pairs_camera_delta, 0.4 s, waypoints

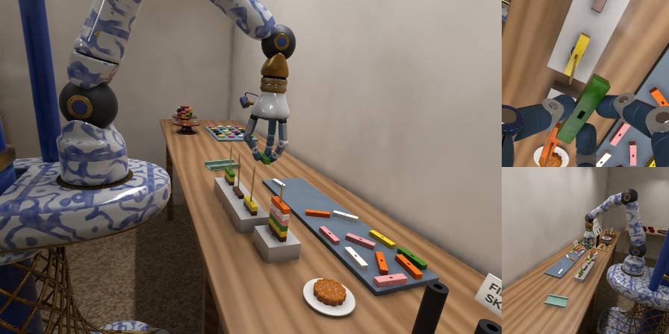R 35 -29 715, -10 95 29, 96 1 27, 20, tips 0 -18 147, 15 9 146, -14 9 146. Base. Camera 383, 7 -95 -31

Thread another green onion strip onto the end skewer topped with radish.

position x=-13 y=-1 z=+2 rotation rx=+0.6 ry=-4.5 rz=-0.5 grip=-15 thumb thumb_x=+0 thumb_y=+3 thumb_z=-1 index index_x=-2 index_y=-2 index_z=-1 middle middle_x=+2 middle_y=-2 middle_z=-1 | base forward=+0 left=+0 turn_left=+0.0
